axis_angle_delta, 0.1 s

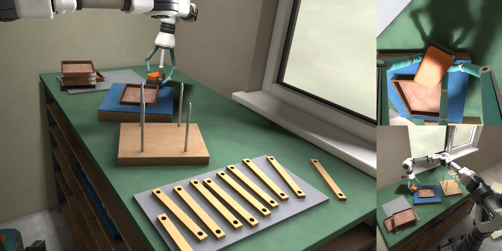R 443 -615 858, -14 15 -98, -66 -75 -2, 37, tips 0 -40 198, 5 16 194, -4 16 193. Base. Camera -809 -496 1290, 88 -18 -44, -16 -98 8

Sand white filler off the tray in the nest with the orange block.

position: -0.1 -1.5 0.3; rotation: 0.84 -0.23 -0.49 0.1; gripper: 2.1; thumb: 0.1 3.5 -0.9; index: -1.2 -1.9 -0.8; middle: 0.5 -2.1 -0.5
